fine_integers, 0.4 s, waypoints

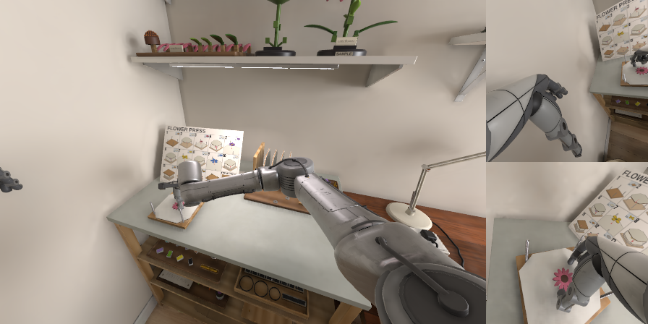R 749 -37 36, 0 22 -98, 100 0 0, 38, tips 13 13 128, 16 88 130, 7 47 80, -11 43 71. L 602 300 305, 0 0 -100, -100 0 0, 104, tips 9 10 133, 25 -112 135, 6 -113 135, -11 -113 131. Base. Head -27 30. Camera 137 -39 558, 77 -39 -51, -45 -89 0
74867,-3655,3599,-21048,-21060,-2267,3800,1307,1341,12777,1587,8825,12963,671,4696,7985,-1085,4341,7092,60230,30005,30542,22204,-22212,-37,10370,877,991,13309,2490,-11246,13485,648,-11255,13531,-1139,-11326,13128,0,0,0,-4666,5279

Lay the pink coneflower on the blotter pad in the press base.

74869,-3681,2775,-21053,-21044,-2323,3934,1330,1326,12779,1590,8914,12958,673,4670,7918,-1087,4340,7102,60198,30014,30531,22210,-22216,-55,10370,877,991,13309,2492,-11246,13485,647,-11255,13531,-1139,-11326,13128,-3,-1,-3,-4666,5279
